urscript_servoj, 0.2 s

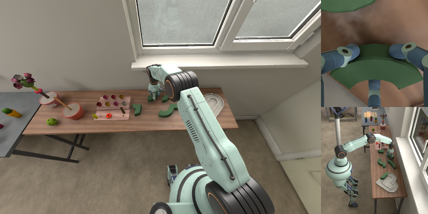R joints -21 63 54 -3 57 -93, 605 239 53, -1 0 -100, -43 90 0, 47, tips 0 -31 146, 27 15 146, -28 16 147. Torso joints 286. Base. Camera 41 208 763, 53 -1 -85, -3 -100 0
servoj([-0.3623, 1.1046, 0.9353, -0.0524, 0.9927, -1.6253])
rq_move(171)
set_thumb([0.000, -0.031, 0.146])
set_index([0.027, 0.015, 0.146])
set_middle([-0.028, 0.016, 0.147])
set_torso([0.286])
set_base([0.000, 0.000, 0.0000])

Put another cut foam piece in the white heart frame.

servoj([-0.3490, 1.0675, 0.9726, -0.0496, 0.9918, -1.5440])
rq_move(198)
set_thumb([0.000, -0.029, 0.146])
set_index([0.024, 0.014, 0.145])
set_middle([-0.024, 0.014, 0.146])
